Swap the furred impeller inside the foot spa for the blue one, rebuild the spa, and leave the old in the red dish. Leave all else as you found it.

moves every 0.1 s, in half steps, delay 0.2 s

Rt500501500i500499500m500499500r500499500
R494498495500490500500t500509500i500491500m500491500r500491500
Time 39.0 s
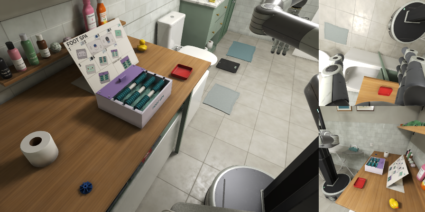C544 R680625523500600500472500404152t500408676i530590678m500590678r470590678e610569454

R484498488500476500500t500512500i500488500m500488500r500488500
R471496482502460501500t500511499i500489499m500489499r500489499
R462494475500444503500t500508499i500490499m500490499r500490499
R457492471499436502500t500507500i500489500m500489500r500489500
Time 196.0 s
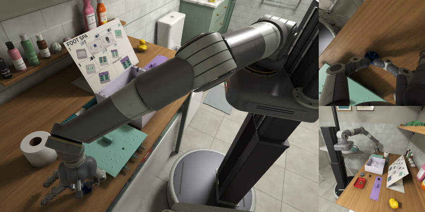C544 R444679327497600499404497473007t500483659i530624657m500514661r470624657e527554338

Rt500504498i500492506m500494497r500492506
Ri500492506r500492506
Ri500492506r500492506
Ri500492505r500492505
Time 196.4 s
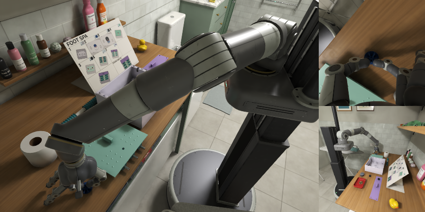C544 R444679327497600499404497473008t500483658i530617663m500513660r470617663e527554338

R499488502i500492505r500492505e506498495
R500468503i500492505r500492505
R507452520i500492505r500492505
R515446551
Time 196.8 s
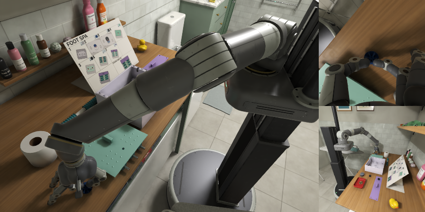C544 R444679327497600499404497473008t500483658i530607670m500513660r470607670e527554338

R523446581
R529448603501498498500
R535452615501496498500e504422535
R536456618e502430538
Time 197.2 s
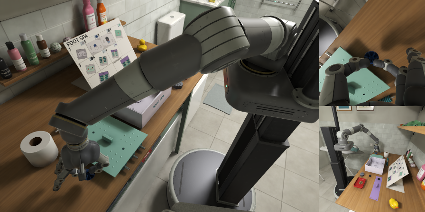C544 R447666341496600499404496472007t500483658i530600674m500513660r470600675e529535342

R535460622501498498500e497436545
R535464622e495442551
R535466622502498497500e494448555
R535468622e492452559
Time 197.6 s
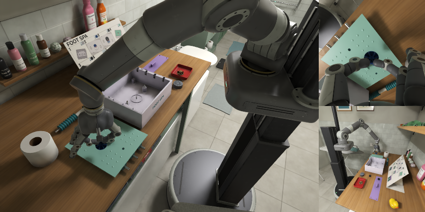C544 R455656367496600498405496470007t500483658i530600675m500513660r470600675e530520352

R536470623501498498500e492456561
R536472623501498498500e491462563
R536474623501498498500e491466563
R535476622501498498500e492472566
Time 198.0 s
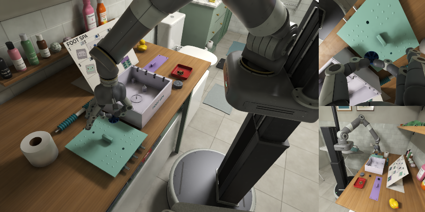C544 R463649394497600499405496469007t500483658i530600675m500513660r470600675e528509367

R536480623501498498500e489478569
R536482623501498498500e489482569
R535488622501498498500e488488571
R536498618501498498500e485496571
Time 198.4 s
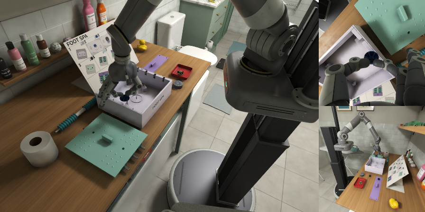C544 R471644422497600499406497467007t500483658i530600675m500513660r470600675e526503382

R528508597501498498500e484504560
R519518566e481512543
R510518534e485512524
R503510512e492506507
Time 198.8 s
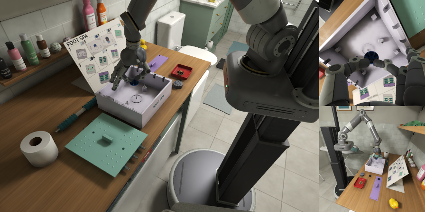C544 R478644443498600499406498465007t500483658i530600675m500513660r470600675e524503394

Re498502499
hold
hold
R501508498498500503500
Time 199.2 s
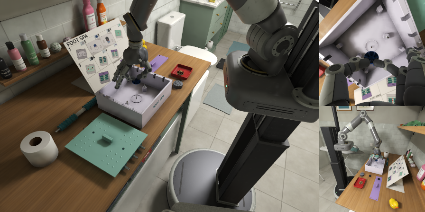C544 R479647448498600499406498465007t500483658i530600675m500513660r470600675e522504397

R501520498498500506500
R502540501499500504500
R500558500
R498572499e466542522
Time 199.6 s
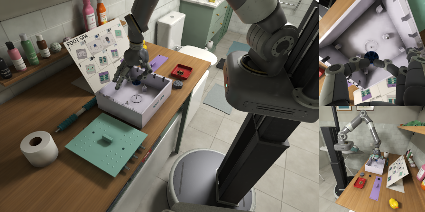C544 R479649448496600498406496465007t500483658i530600675m500513660r470600675e522504399

R500576500e466548522
R502562501e474540523
R500544500e483528517
R500522500e492514511
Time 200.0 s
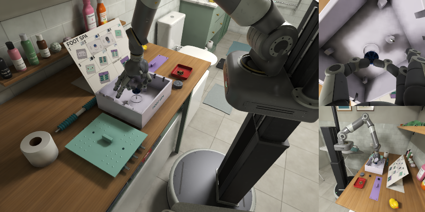C544 R479664448496600498406496465007t500483658i530600675m500513660r470600675e514514404

Re498502506
hold
hold
R500508500
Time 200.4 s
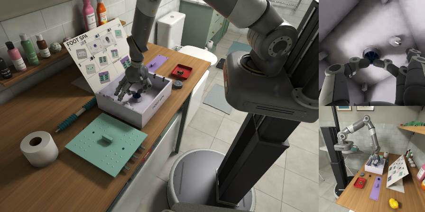C544 R479670448496600498406495465007t500483658i530600675m500513660r470600675e512517406

R498514499501498498500
R500516500t500504499i500499500m500493496r500500499
R500514500
R500514500
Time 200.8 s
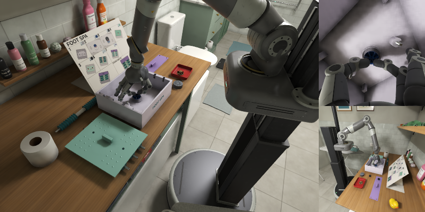C544 R479672448496600499407496464007t500483658i530600675m500513660r470600675e511519406

R500514500i500498501r500496501e493512500
hold
Ri500497501r500496502
hold
